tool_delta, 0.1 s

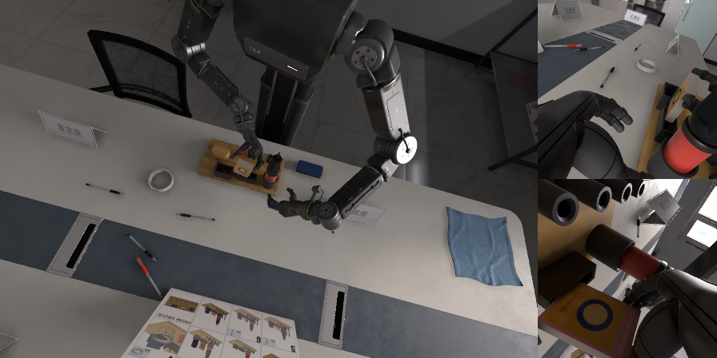R 30 806 398, -36 35 -87, 93 14 -33, 76, tips 4 -16 100, 18 72 105, 4 72 106, -9 36 47, -19 35 42. L 150 819 296, -21 62 76, 91 -15 37, 58, tips 13 -4 105, 20 -75 105, 5 -75 105, -8 -33 55, -18 -33 50. Base. Camera 935, 12 91 39, 99 -14 0

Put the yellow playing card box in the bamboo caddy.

R502498500500499504499t501500501i500500500m500500500r500500500l500500500 L500500500500500500501t500500500i500500500m500500500r500499501l500500500
